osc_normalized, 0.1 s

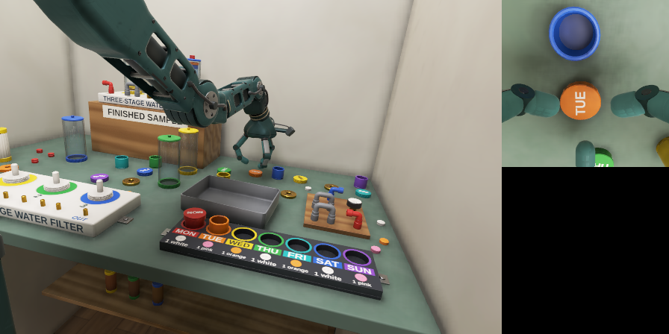R 674 -142 35, -2 0 -100, -89 45 2, 50, tips 0 -34 138, 29 16 138, -29 17 138. Base. Camera -192 -297 317, 93 18 -31, 22 -97 9

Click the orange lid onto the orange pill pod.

[0.003, 0.000, -0.031, 0.000, 0.000, 0.000, 0.32, 0.000, 0.000, 0.000, 0.000, 0.000, 0.000, 0.000, 0.000, 0.000, 0.000, 0.000, 0.000]
